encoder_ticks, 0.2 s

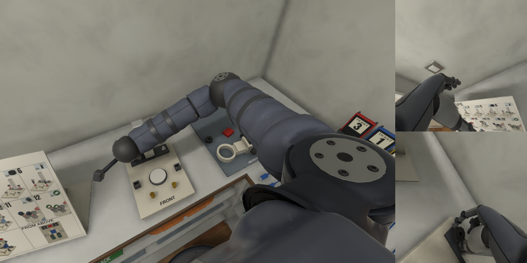R joints 73 27 -104 100 30 -74 79, 544 -92 49, 2 -21 -98, 99 12 0, 6, tips -2 32 124, 33 62 126, 7 45 70, -10 41 63, -22 40 56. L joints 103 47 -70 104 75 -96 54, 550 200 443, 0 0 -100, -100 0 0, 96, tips 15 12 123, 21 -106 124, 4 -106 125, -13 -107 122, -28 -104 102. Torso joints 738. Base. Head -40 50. Camera 109 -49 644, 49 -41 -77, -64 -76 0
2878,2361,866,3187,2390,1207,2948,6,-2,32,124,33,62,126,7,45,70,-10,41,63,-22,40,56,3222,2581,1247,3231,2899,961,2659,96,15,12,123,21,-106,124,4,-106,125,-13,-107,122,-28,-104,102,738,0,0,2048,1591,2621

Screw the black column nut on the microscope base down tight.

2878,2361,866,3187,2390,1207,2948,0,12,49,121,24,45,120,7,45,70,-10,41,63,-22,40,56,3222,2581,1247,3231,2899,961,2659,96,15,12,123,21,-106,124,4,-106,125,-13,-107,122,-28,-104,102,738,0,0,2048,1592,2620
